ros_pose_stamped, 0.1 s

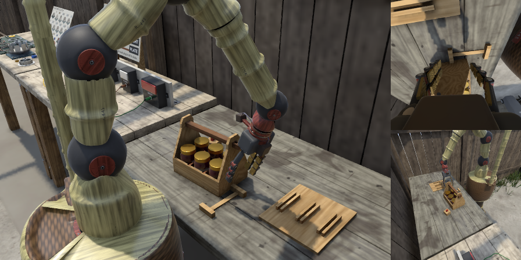R 450 98 106, -15 31 -94, -96 -27 6, 80. Camera 14 -702 767, 30 82 -49, 93 -37 -5
pose: {position: {x: 0.4497, y: 0.0978, z: 0.1057}, orientation: {x: -0.782, y: 0.598, z: 0.157, w: 0.081}}
gripper: {position: 0.0800}

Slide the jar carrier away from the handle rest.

pose: {position: {x: 0.4668, y: 0.1196, z: 0.0805}, orientation: {x: -0.778, y: 0.600, z: 0.164, w: 0.088}}
